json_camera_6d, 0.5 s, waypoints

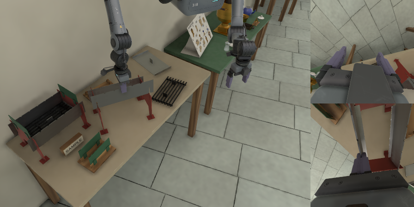R -170 -74 1351, 0 71 70, -40 -65 65, 3. L 431 -112 1337, 1 71 71, -92 29 -28, 94. Base. Camera 1937, -1 -71 -71
{"right": {"position": [-0.170, -0.074, 1.351], "rotation": [-0.918, 0.279, -0.280, -0.395, -0.646, 0.653], "gripper": 0.003}, "left": {"position": [0.431, -0.112, 1.337], "rotation": [0.399, 0.646, -0.651, -0.917, 0.285, -0.279], "gripper": 0.094}, "base": [0.000, 0.000, 0.000]}

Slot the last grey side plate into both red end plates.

{"right": {"position": [-0.170, -0.038, 1.385], "rotation": [-0.921, 0.275, -0.276, -0.389, -0.652, 0.651], "gripper": 0.000}, "left": {"position": [0.430, -0.112, 1.337], "rotation": [0.399, 0.646, -0.652, -0.917, 0.285, -0.279], "gripper": 0.094}, "base": [0.000, 0.000, 0.000]}
